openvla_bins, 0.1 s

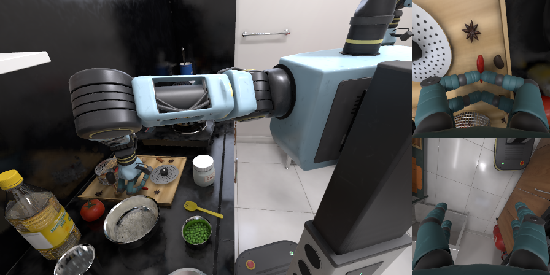R 658 -285 756, 5 84 53, -97 16 -16, 112, tips 19 -66 131, 19 66 131, -19 66 131, -19 -66 131. L -251 187 693, 5 84 54, -38 51 -77, 0, tips 19 7 109, 19 -8 108, -19 -5 107, -19 6 107. Base. Camera 535, -5 -84 -54

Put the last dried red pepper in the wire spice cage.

128 128 128 128 128 128 255 128 128 128 128 128 128 128 128 128 128 128 128 128 124 125 128 128 128 0 128 128 128 128 128 128 128 128 128 128 128 128 128 128 128
